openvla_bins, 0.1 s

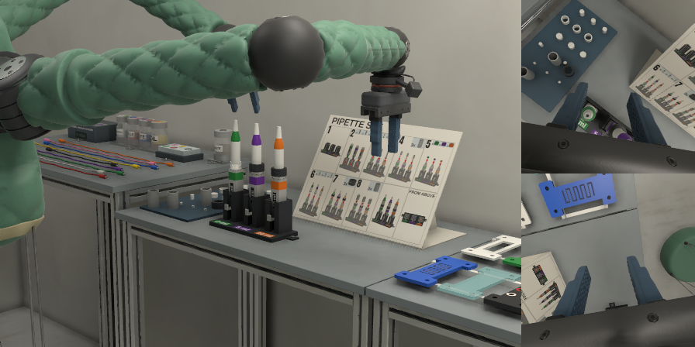R 259 -52 1805, 0 98 21, -71 15 -69, 46. L -39 -170 2212, 19 69 70, 94 7 -32, 49. Camera 591, 0 -98 -20

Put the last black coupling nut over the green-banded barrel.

128 128 128 128 128 128 106 118 131 144 128 122 127 114
